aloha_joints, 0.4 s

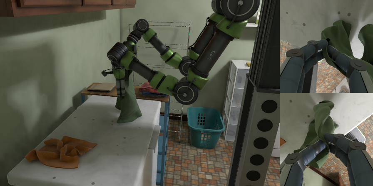R joints -8 20 114 28 -99 150, 562 -93 1151, 2 4 -100, -61 -79 -4, 0, tips 0 -7 146, 12 4 146, -12 6 148. L joints -8 18 100 39 -96 132, 564 71 1064, -5 -7 -100, 34 -94 5, 0, tips 0 6 146, 12 -6 148, -12 -7 147. Torso joints 758. Base. Camera 238 1150 1496, 19 -91 -36, -98 -21 2
[-0.144, 0.316, 1.750, 0.679, -1.674, 2.295, 0.00, 0.000, 0.006, 0.146, 0.012, -0.006, 0.148, -0.012, -0.007, 0.147, -0.146, 0.347, 1.997, 0.497, -1.736, 2.617, 0.00, 0.000, -0.007, 0.146, 0.012, 0.004, 0.146, -0.012, 0.006, 0.148, 0.758, 0.000, 0.000, 0.000]

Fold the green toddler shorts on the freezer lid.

[-0.132, 0.396, 1.834, 0.542, -1.735, 2.456, 0.00, 0.000, -0.019, 0.132, 0.012, 0.013, 0.138, -0.012, 0.013, 0.138, -0.170, 0.441, 1.919, 0.457, -1.748, 2.655, 0.00, 0.000, 0.017, 0.133, 0.012, -0.012, 0.137, -0.012, -0.014, 0.137, 0.758, 0.000, 0.000, 0.000]
